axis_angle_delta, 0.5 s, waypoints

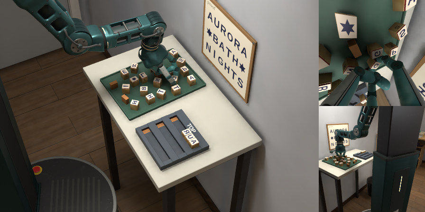R 506 123 32, 47 -13 -87, 84 -24 49, 32, tips 0 30 106, 20 11 157, -18 10 156. Base. Camera 391 -1190 1357, 4 67 -74, 100 -8 -2

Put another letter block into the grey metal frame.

position: 0.0 0.0 0.9; rotation: -0.12 0.99 0.06 0.2; gripper: 1.8; thumb: 0.0 0.0 0.0; index: -1.2 -0.7 -0.4; middle: 1.2 -0.7 -0.4
base: 0.0 0.0 0.0
